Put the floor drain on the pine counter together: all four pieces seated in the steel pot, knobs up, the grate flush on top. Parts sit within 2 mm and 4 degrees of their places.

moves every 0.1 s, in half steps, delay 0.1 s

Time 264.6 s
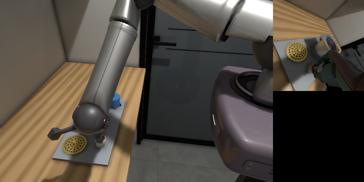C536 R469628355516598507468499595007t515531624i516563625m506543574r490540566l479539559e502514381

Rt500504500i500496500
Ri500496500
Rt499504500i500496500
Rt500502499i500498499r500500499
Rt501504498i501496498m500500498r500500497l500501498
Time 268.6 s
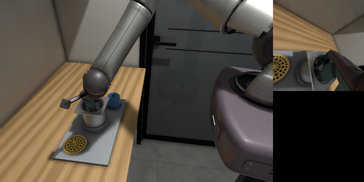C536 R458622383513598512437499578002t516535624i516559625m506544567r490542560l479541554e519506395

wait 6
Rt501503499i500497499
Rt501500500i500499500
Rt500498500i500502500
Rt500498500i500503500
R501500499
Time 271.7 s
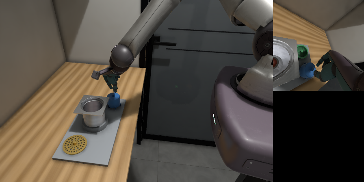C536 R475615412513598512437499578006t515532624i516562626m506544574r490540566l479539559e543497406

R500510497t500497500i499503500
R500520497
R500530497
R501530499500500503500
R501524499
R501518499
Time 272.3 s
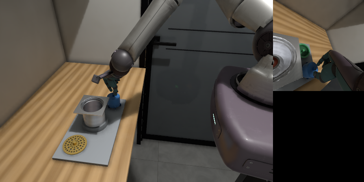C536 R475621412512598512437498578011t515529624i515565626m506544574r490540566l479539559e542502407

R501508499500500500500
hold
hold
hold
Rt500506500i501494500
hold
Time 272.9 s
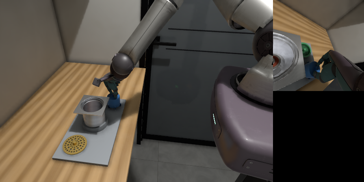C536 R475622412512599512437498578011t515529624i515565626m506544574r490540566l479539559e541503407

Rt500506500i501494500
Rt500505500i500494500
Rt500501499i500498499
Rt500505498i500494498m500500499r500500499l500501499
Rt500507497i501493497m500500497r500500497l501500498
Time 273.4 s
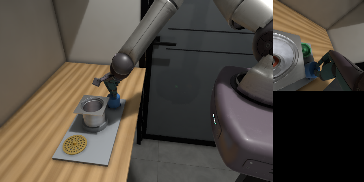C536 R475622412512599512437498578002t515534624i516558626m506544574r490540566l479539559e541503407

Rt501508498l501500497
R501490499m500500497r500500497l501500497
R501476499m500500497r500500497e509486497
R501452499m500500497l500500498e514466492
R501424499m500500497r499500497l500501498e523440483
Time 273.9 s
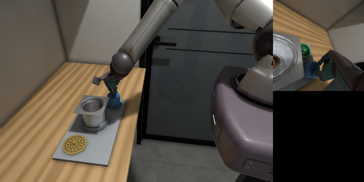C536 R475619412512599512437498578001t515535624i516558625m506544569r491540561l479539555e542501407

R499398493e523418472
R493382481t501506498m500500497r500501498l500501499e523406461
R482382461e511410454
R469394436e494426450
R454418411e470450454
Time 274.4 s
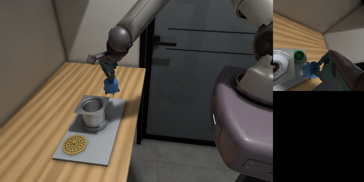C536 R472595407512599512437498578002t515534624i516558625m507544566r490541559l479540553e546482398

R444446396e447476459
R441476393e431500469
R447502401e426516474
R459522423e432530484
R477530453
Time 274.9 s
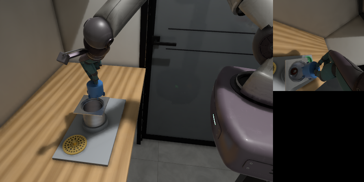C536 R460590385512599512437498578002t515534624i516558625m507544566r491541559l479540553e532481391

R491526476
R497514491
hold
hold
hold
R503514503
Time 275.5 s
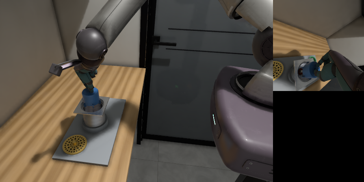C536 R458594382512599512437498578002t515534624i516558625m507544566r491541559l479540553e528484391

R503530503
R501546501
R500556500
R501560499
R503564500e474552511
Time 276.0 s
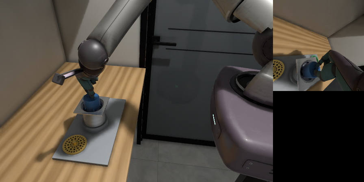C536 R458604383512599512437499578002t515534624i516558625m507544566r491541559l479540553e524491392

R503562500e476552509
R503562500e476556509
R501558499
R501554499
R501542499
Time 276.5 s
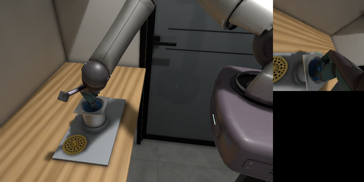C536 R458618382512599512437499578002t515534624i516558625m507544566r491541559l479540553e519502394

R503528500
hold
R503504500
hold
hold
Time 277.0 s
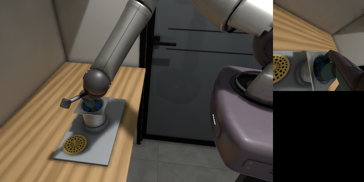C536 R458621383512599512437498578002t515534624i516558625m507544566r491541559l479540553e518505394

hold
Rt501504499i501497499
Rt500501500i500500501
Rt500498500i500502500
Rt500498500
Rt500498500
hold
R501490499
R501474499i499502500m500500502r500500502l500500502
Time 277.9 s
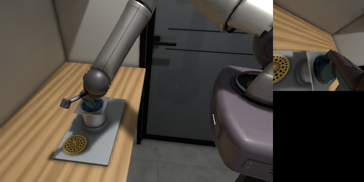C536 R458621383512599512437498578005t515532624i516560625m507544565r491541559l479540553e518505394

R500444500m500499503
R501414501m500499505r500499504e531438495
R497406523m500500505r500499504l500500502e544434499
R489420558m500500505r500499504e548448507
R480456594m500500502l500500502e541478516
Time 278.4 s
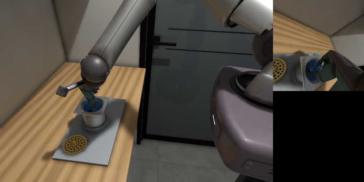C536 R458607385512599512437498578006t515532624i515562625m507543571r491540563l478540556e525493394

R472496613m499500502r499500502l500500502e526512525
R474536611l501499503e509542527
R477568600l500500501e495564527
R484588576l500499501e483578522
R490596551e478580518
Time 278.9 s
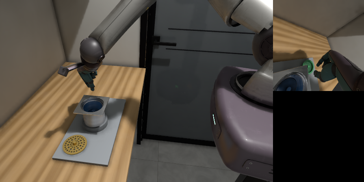C536 R452611408513599512437499578006t515532624i515562625m506543574r490540566l479540559e527501399

R495584527e480568511
R500564511e483554505
R500538503
R501518499
hold
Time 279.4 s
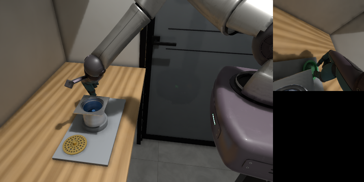C536 R451626413512599512437499578006t515532624i515562625m506543574r490540566l478539559e524512401

hold
hold
R503510497t500497500i499503500
R502522496
R500532497i500503500
R501532499
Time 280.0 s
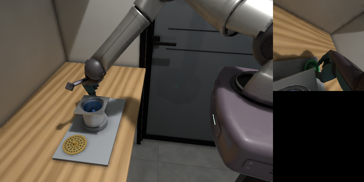C536 R451629413512599512437499578009t515530624i515564625m506543574r490540566l478539559e524513401

R503528500
R503520500
hold
hold
hold
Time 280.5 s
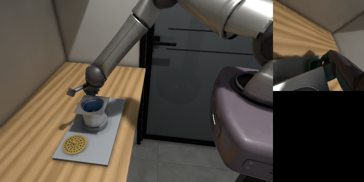C536 R451634413512599512437498578010t515529624i515565625m506543574r490540566l478539559e522517400

hold
Rt500505500i500496500
hold
Rt500505500i500495500
Rt500504500i500495500
Rt500504500i500495500
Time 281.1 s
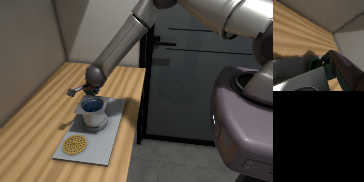C536 R451634413512599512437498578003t515534624i516560626m506543574r490540566l478539559e522517400

Rt501500500i500498500
Rt501504498i501495498m500500499r500501499l501500499
Rt501505498m501500497r500500497l501500497
R501492499t500507498i501494498
R501476499m500500497r500500497
R501448499m500500497r500501497l500501498e513466502
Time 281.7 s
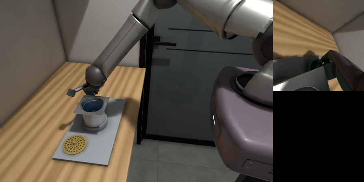C536 R451634413512599512437498578001t515535624i516558625m507543571r490540564l479539557e522517400

R501420499m500500497e520444500
R503394497e527424496
R504376493e530410491
R508374473e531406484
R515382447e527410477
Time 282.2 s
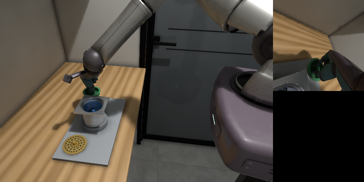C536 R451616412512599512437498578001t515535624i516558625m507544568r490541561l478540555e527504400

R524412413e513426471
R529444389e498446469
R531482382e479476473
R529514389
R524534416
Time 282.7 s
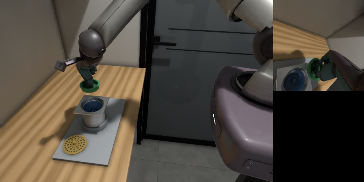C536 R456599391512599512437498578001t515535624i516558625m507544568r490541561l478540555e528489393

R517540448
R508532476
hold
hold
hold
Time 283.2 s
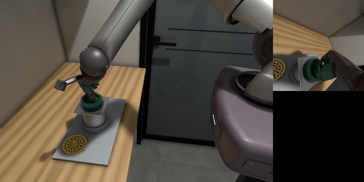C536 R458606382512599512437498578001t515535624i516558625m507544568r490541561l478540555e523492392

R503510500
R503522500501500501500
R503532500
R501534499503500503500
R501530499t502505499m500500499r500501499l500500499
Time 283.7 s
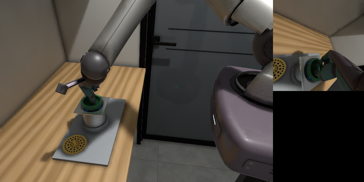C536 R459610383512598513437498578001t515535624i516558625m507544568r490541561l478540555e521496393

R503526497
R503520500
R503514500
hold
hold
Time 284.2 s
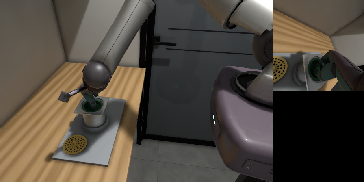C536 R459615382511598513437496578002t516535624i516558625m507544567r490542560l478540554e519499393

hold
Rt500504499i500496499
Rt500501500i500499500
Rt500499500i500501500
Rt500497500i500503500
Rt500495500i499505500
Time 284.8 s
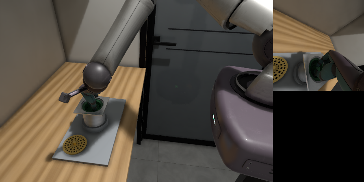C536 R459615382511598513437496578003t515534625i516559626m507544567r490542560l478540554e519499393

Rt500495500i499506500m500500502r500500502l500500502
Rr500498503
Ri500502500m500500502r500498503
Rm500500502r500499503l500500502e501508504
R501484499m500500502
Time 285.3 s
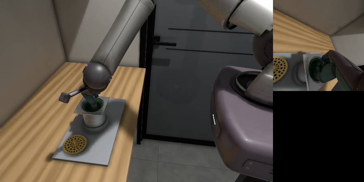C536 R459615382511598513437496578011t515528625i515565626m507544569r490540563l478540556e519499393

R501466499m500500502r500500502
R499436493m499500502r500500502l501500501
R492420480m499500502l501500501
R476436449m500500502e489466471
R459470417m500500502l500499501e456502462
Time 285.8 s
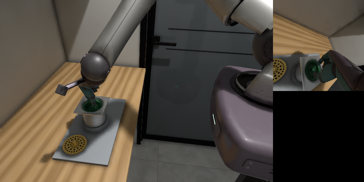C536 R458604380511599513437496578011t515528625i515566626m506543572r490540566l479540558e521491390

R450514399e427538456
R451546400499500499500e418560452
R459574414e419576453
R469592430e427588459
R480596453499500499500
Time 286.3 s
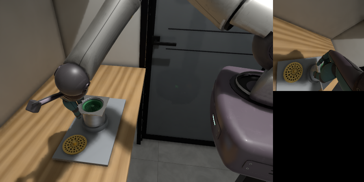C536 R448609362512598513437497578011t515528625i515566626m506543574r490540566l478539559e508499382

R489590471
R496570487
R500548494
R501524499
hold
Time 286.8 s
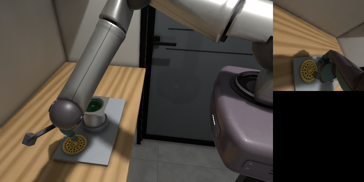C536 R445628355513598512437498578011t515528625i515566626m506543574r490540566l478539559e499515377

hold
R501500501
hold
R501502501
R503514500
R503528500
